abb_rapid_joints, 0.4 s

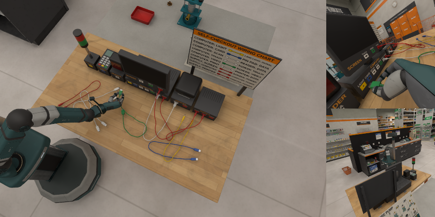R joints -60 45 106 -45 78, 377 625 918, -14 93 -34, 99 15 0, 6, tips 16 32 123, 16 60 124, 7 45 64. Torso joints 570. Base. Camera 849 260 2088, -15 31 -94, 91 42 0
MoveAbsJ [-60.1,45.1,105.6,-45.0,77.9], vmax, fine, tool0;
g_MoveTo 5.8;
Set_thumb [16.4,31.7,123.5];
Set_index [15.6,60.3,124.5];
Set_middle [6.9,44.7,63.6];
Set_torso [569.6];
Set_base [0.0,0.0,0.0];

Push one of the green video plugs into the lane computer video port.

MoveAbsJ [-60.0,45.2,105.5,-44.9,77.9], vmax, fine, tool0;
g_MoveTo 0.0;
Set_thumb [18.3,56.4,113.5];
Set_index [20.6,36.1,113.4];
Set_middle [6.9,44.8,63.5];
Set_base [-75.6,0.0,0.0];
